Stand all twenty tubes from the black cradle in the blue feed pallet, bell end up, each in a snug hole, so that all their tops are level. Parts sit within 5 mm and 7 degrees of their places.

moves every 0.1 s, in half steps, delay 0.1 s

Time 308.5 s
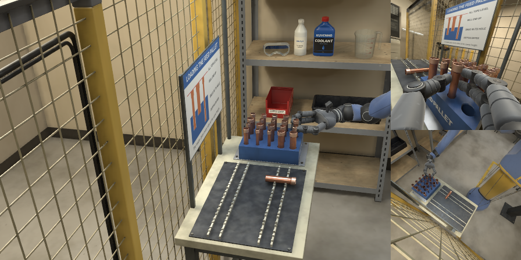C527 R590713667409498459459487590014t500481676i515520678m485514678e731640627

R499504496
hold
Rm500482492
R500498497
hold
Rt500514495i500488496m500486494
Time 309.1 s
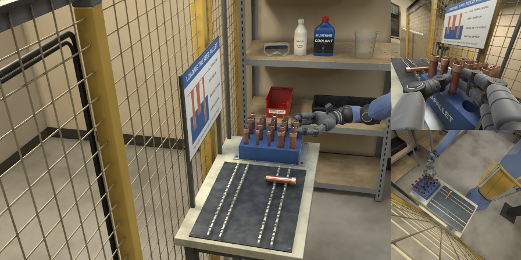C527 R590715667409498459460487590014t500481676i515520678m485514678e731642626

Rt500505499i500496499m500495499
Rt500499500i500501500m500501500
Rt500498500i500502500m500502500
Rt500497500i500503500m500503500
Rt500496500i500504500m500504500
Rt500491500i500508500m500513500
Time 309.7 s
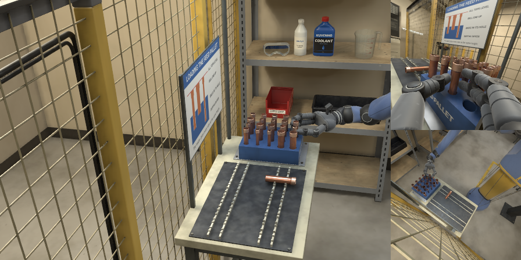C527 R590715667409498459460487591019t500478676i515522678m485516678e731642626

Rt500494500i500505500
Rt500496500
Rt500499500i500501500
R501496499
R510494502
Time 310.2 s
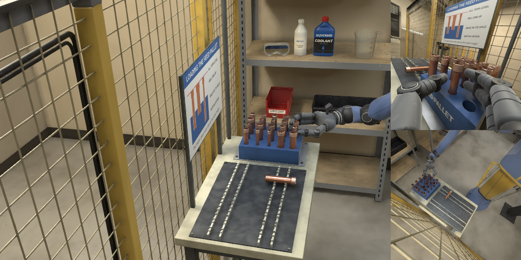C527 R590715667409498459460487591036t500470676i515528678m485529678e731642626

R522490507
R535482512
R542476513503500500500
R543466509517502498500
R538456503533502497500
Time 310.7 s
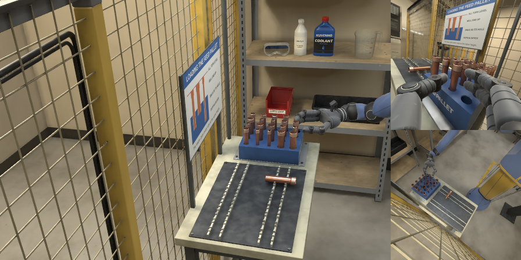C527 R597713670409499459460486590036t500470676i515529678m485529678e736639626

R529454493544500495500
R519460480550498492500
R514462474553496493500
R507466469556492490500
R499470460560490486500
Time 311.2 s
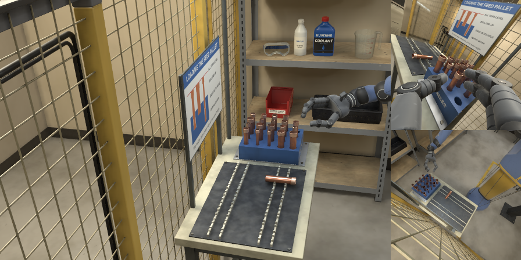C527 R603703668409517463459454579036t500470676i515529678m485529678e747615628

R494472454562488485500
R487474447566482483500
R478478437575474478500
R468482423581468473500
R460488415582460469500
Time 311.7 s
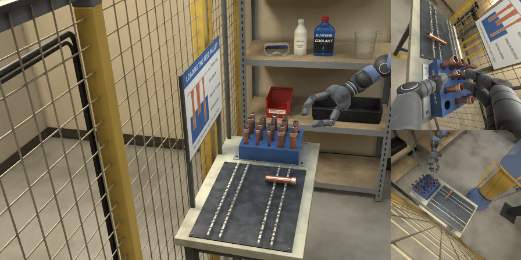C527 R600698656417548471444425535037t500470676i515529678m485529678e756600626

R451492410581452464500
R444500405577446460500
R442506409569444459500
R443508417556446460500
R446510425546450461500e345538546
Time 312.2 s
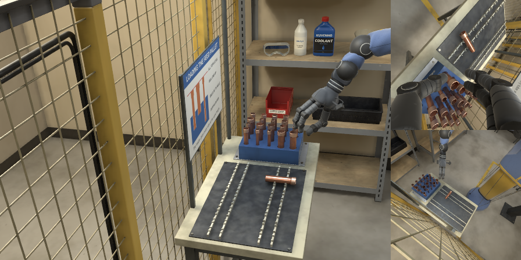C527 R589699633446584490426448457037t500470676i515529678m485529678e741605632

R450512430539454462500
R452514435533456465500
R455518438527458464500
R456520443523464466500e335512512
R463520450518470470500e354492506
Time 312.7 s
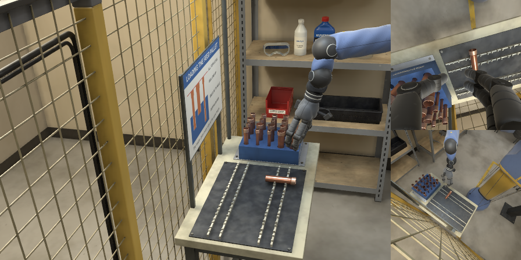C527 R578703617475597505445491417037t500470676i515529678m485529678e701613641

R467518457514474474500e372468502
R471518459511474476500e376448497
R469522460511474474500e367440491
R467530457511472471500e351442479
R469538460508474474500e364454472
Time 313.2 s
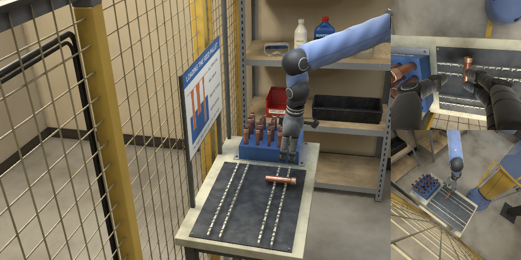C527 R569709607496599515470513405037t500470676i515529678m485529678e665603641

R480540472505482482500e401466474
R492536485503490489500e441480483
R499530493e471488492
R502520496e489496497
R500510497e496502498
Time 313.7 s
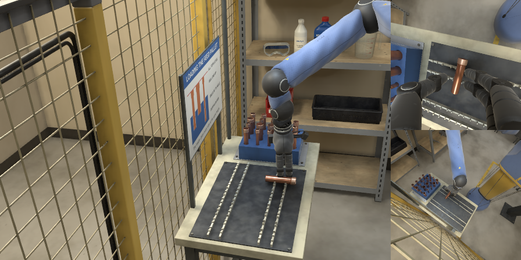C527 R565720601508598520487521403037t500470676i515529678m485529678e642595635

hold
hold
hold
R502508496
R502520496499502499500e483482496
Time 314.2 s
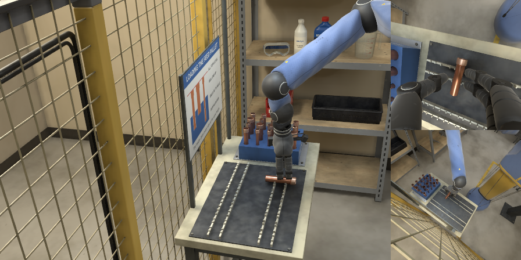C527 R564722601508598520486521403037t500470676i515529678m485529678e641594635

R500528497
R499526499
R503526497
R503520497e480480493
R500514497e479474492
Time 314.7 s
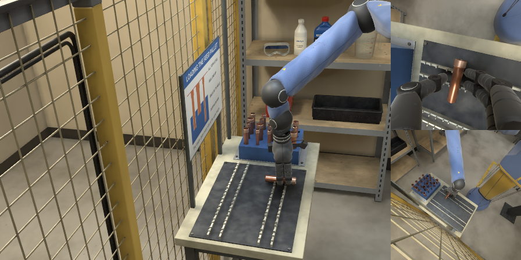C527 R565729601509598519486520403037t500470676i515529678m485529678e638594634

R499508496
R502506496
hold
hold
hold
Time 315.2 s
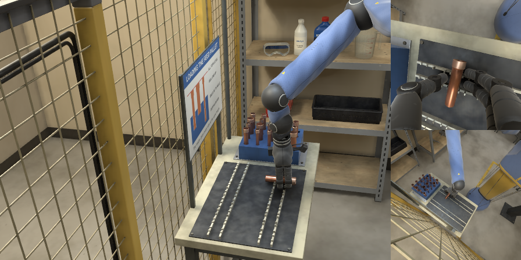C527 R565732601509598519486520403037t500470676i515529678m485529678e635591633

Rt500503501i500496500m500495500
Rt500504501i500495500m500494500
Rt500505500i500495500m500494500
Rt500506500i500494500m500494500
Rt500506500i500494500m500494500
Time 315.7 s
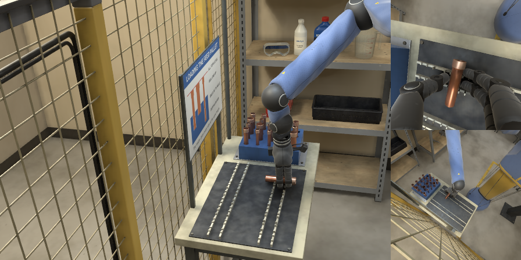C527 R565732601509598519486520403028t500474677i515525678m485524678e635591633

Rt500502500i500498500m500494500
Rt500500499i500499499m500494499
Rt500506498i500495498m500496499
Rt500516494i500488496m500491496
Rt500524491i500482494m500485494
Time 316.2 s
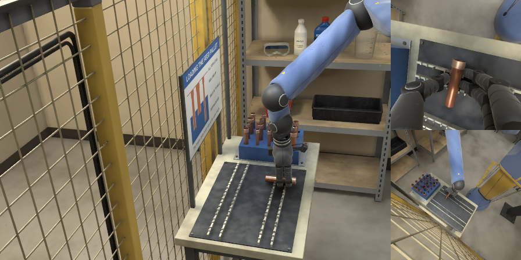C527 R565732601509598519486520403023t500476677i515524678m485519679e635591633

R500494497t500525490i500480493m500482493
R499484496t500522491i500482494m500484494
R498470491t500522490i500481493m500483493
R496454487t500523490i500480493m500481492
R499444490500502503500t500518493i500484495m500485494
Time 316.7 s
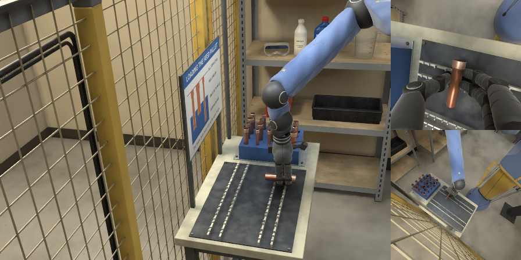C527 R564728600509598519486520403020t500479676i515523678m485519678e635590633

R507438502498512510500t500517493
R516434518495522518500t500519492i500483494m500484493e581468526
R525436534493532525500t500522491i500481493m500482492e613460532
R532440544489538529500t500523490i500480493m500481492e641474534
R535446547486540532500
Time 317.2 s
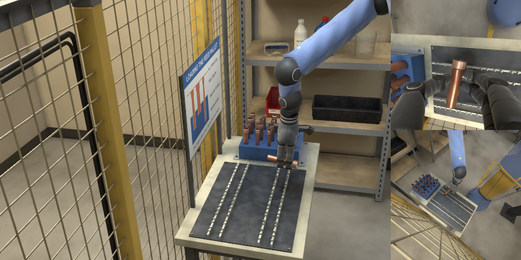C527 R568712605497599515466513407020t500479676i515523678m485519678e651581638

R533448548483540532500
R533456548482540530500
R532458550482540530500
R533460554479540530500e660524495
R534462555474540531500e656524485
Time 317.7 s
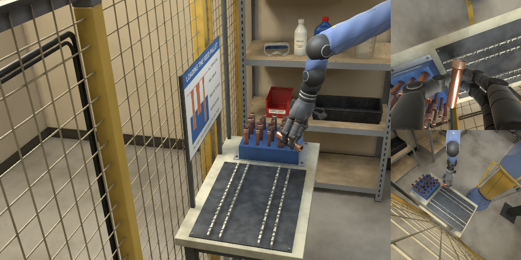C527 R575700618473596505434485426019t500479676i515523678m485519678e692583643

R534464558472542531500
R537468564464544532500
R538468574456548538500
R541470584447552540500
R545472597434556541500
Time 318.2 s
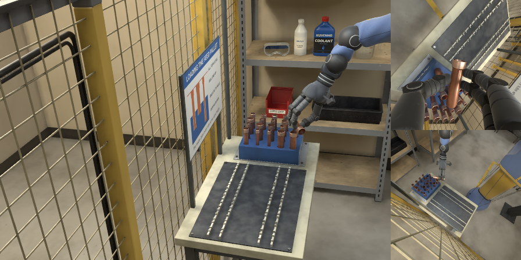C527 R584692636446584492422446469019t500479676i515523678m485519678e731590636

R545476605423554543500
R542488603419548541500
R534496591420538537500
R525502575426530532500
R517508555439520523500
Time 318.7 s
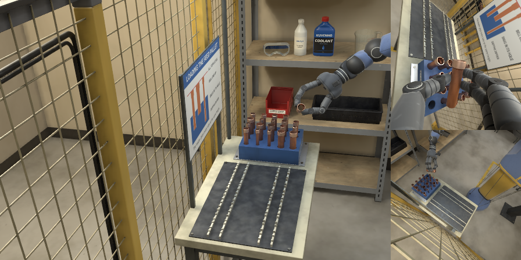C527 R593687661416548474446430546019t500479676i515523678m485519678e752595628

R511512539451512517500e461518519
R507512531455510516500
R507510531455510516500
R504514526458508514500
R501518518464504511500
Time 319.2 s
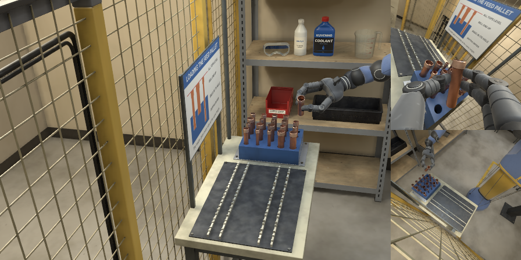C527 R596689673408523468461452578019t500479676i515523678m485519678e746600631

R497520511468502510500
R495520510471502510500
R495518510471500510500
R494518505473500509500
R492520500480500508500
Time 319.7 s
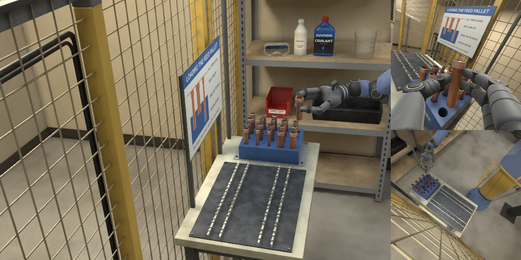C527 R595694677407507464464473589019t500479676i515523678m485519678e735613634

R493518498487500506500e481572491
R493518495488500505500e492572485
R494518497490500504500e495570483
R494516497490500504500e492568483
R499518499t500522491m500480492e495560483
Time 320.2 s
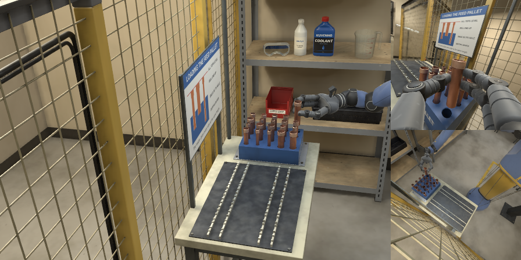C527 R594700678407499464465482592019t500479676i515523678m485519678e731627632

R500524497e492552485
R500518497e493538490
Re495524494
hold
hold
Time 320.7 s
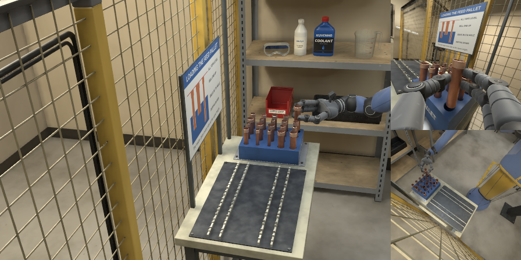C527 R594705678407497464465484592019t500479676i515522678m485519678e732635629

hold
hold
hold
R499494499
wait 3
R500498494496500501500
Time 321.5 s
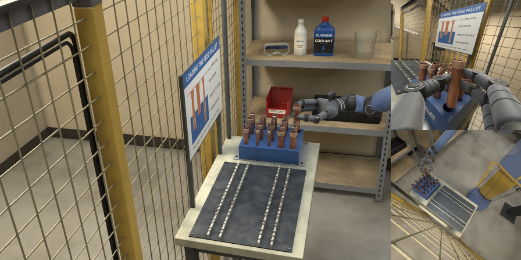C527 R594704678407497464465484592019t500479676i515522678m485519678e732635629

R500502494491500502500
R502504496493500501500
R502506496496500501500
R500506497e495534488
R499510496e496534487
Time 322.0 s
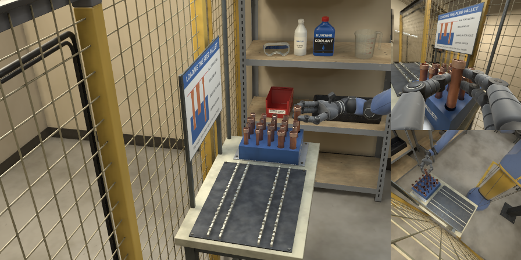C527 R594706678407495464465488593019t500479676i515522678m485519678e731639628

R500514497
R500520497
R499526496e486538488
R500526497e491540487
R502524496e491538487
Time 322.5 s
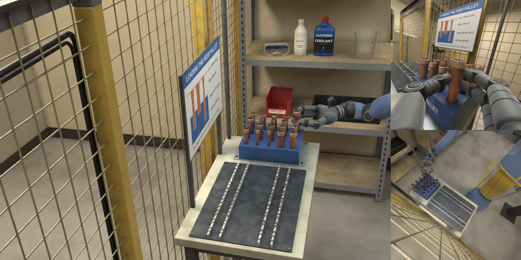C527 R594711678407494464465488593019t500479676i515523678m485519678e731645626

R499518496e488532490
R500512497e489526491
R500508497
hold
hold
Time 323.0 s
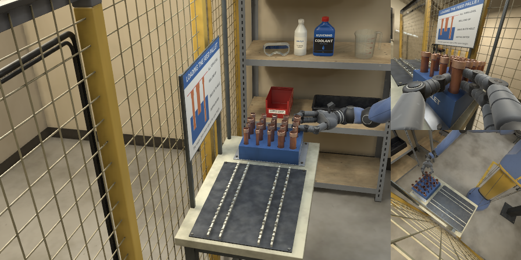C527 R594717678407494464465488593019t500479676i515522678m485519678e730650624

hold
Rt500511496i500490497m500489496
Rt500499500i500499500m500499500
Rt500498500i500501500m500501500
Rt500498500i500503500m500503500
Rt500497500i500504500m500504500
Rt500494500i500506500m500508500
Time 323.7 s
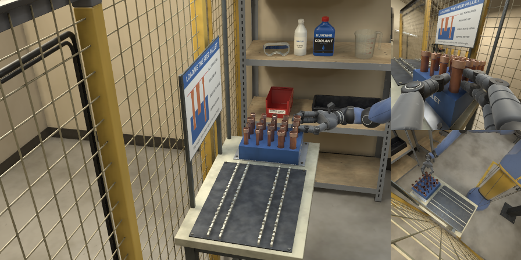C527 R594717678407494464465488593025t500476677i515525679m485522679e730650624

hold
Ri500501499m500504499
R500496497
hold
R506494500
R517492504
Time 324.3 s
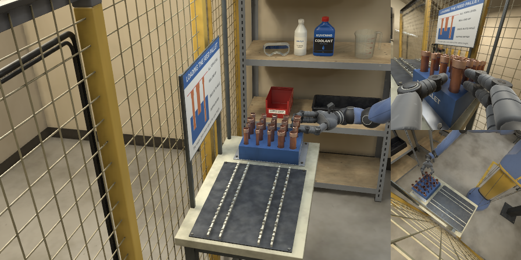C527 R594717678407494464465488593035t500470677i515528678m485528678e730650624

R534486510e518512487
R549476515e532506485
R559462520e539498486
R556448522500500500500e539490489
R546432518e540480491
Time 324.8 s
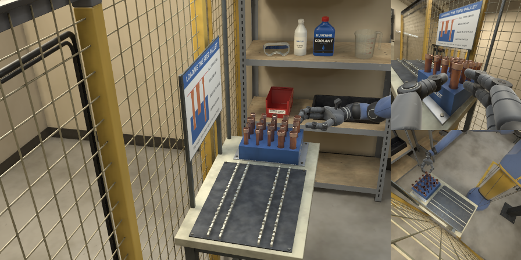C527 R603713682407494464465488593035t500470677i515528678m485528678e738648621

R531414510
R522408504
R524416505e534470496
R525436504
R522456504
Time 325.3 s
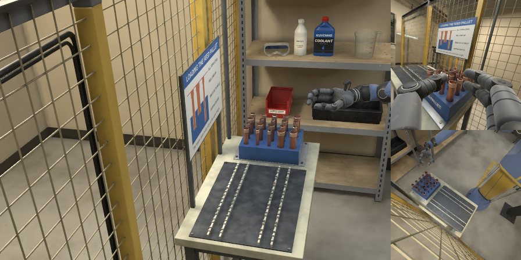C527 R612693685407495465465488593035t500470677i515528678m485528678e750637620

R515472502
hold
hold
hold
hold
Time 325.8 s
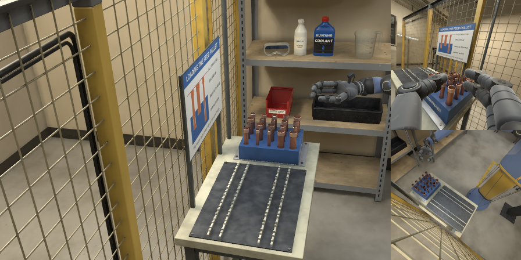C527 R615687686407494464465488593035t500470677i515528678m485528678e753635619

hold
hold
R503498497
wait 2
R502496496
hold
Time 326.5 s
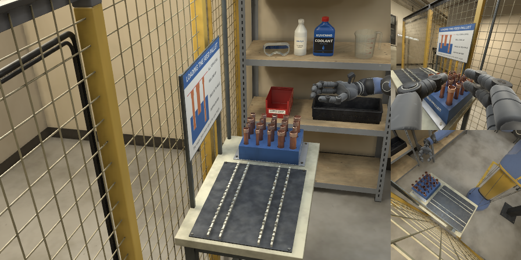C527 R615687686407494464465488593035t500470677i515528678m485528678e753635619

hold
hold
hold
hold
hold
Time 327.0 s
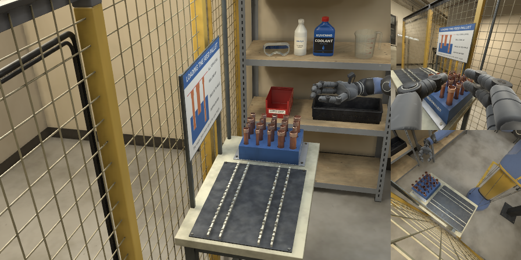C527 R615687686407494464465488593035t500470677i515528678m485528678e753635619

done
